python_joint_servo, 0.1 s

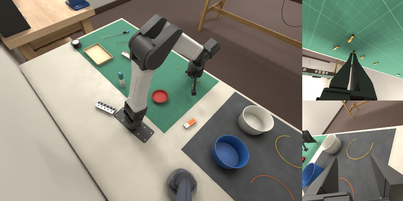R joints -58 -7 148 51 22 100, 302 -360 940, 75 55 -37, 44 -83 -35, 75. L joints 13 14 116 21 110 32, 454 248 842, 52 24 -82, -41 91 0, 5. Camera -107 47 1453, 41 37 -83, 66 -75 0
right.servo_j([-1.017, -0.127, 2.574, 0.890, 0.382, 1.745])
right.gripper.move(0.075)
left.servo_j([0.224, 0.244, 2.016, 0.373, 1.925, 0.553])
left.gripper.move(0.005)

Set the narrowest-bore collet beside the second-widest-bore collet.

left.servo_j([0.235, 0.225, 1.968, 0.500, 2.008, 0.723])
left.gripper.move(0.000)
